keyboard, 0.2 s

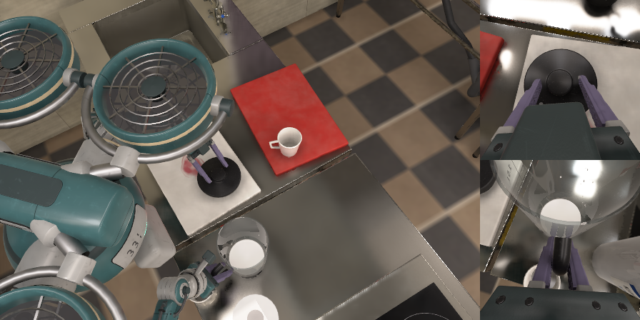R -130 1086 220, 40 84 36, 67 0 -74, 18. L -169 1138 546, 40 83 -39, -69 -1 -72, 66. Camera 1204, -7 89 46, 100 8 0

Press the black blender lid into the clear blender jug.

R> x18 L> d2 f4 s2
